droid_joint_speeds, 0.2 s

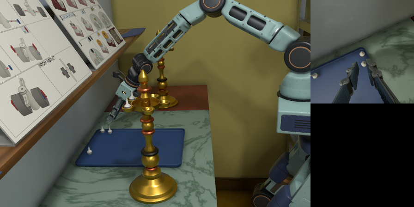R joints 12 56 24 82 -61 18 47, 767 38 90, 56 3 -83, 4 -100 -1, 22. Torso joints 364. Base. Camera 110 1185 630, 34 -87 -36, -94 -34 -7

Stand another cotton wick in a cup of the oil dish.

[0.00, 0.00, 0.00, 0.00, 0.00, 0.00, 0.00, 0.84, 0.000, 0.000, 0.000, 0.00]
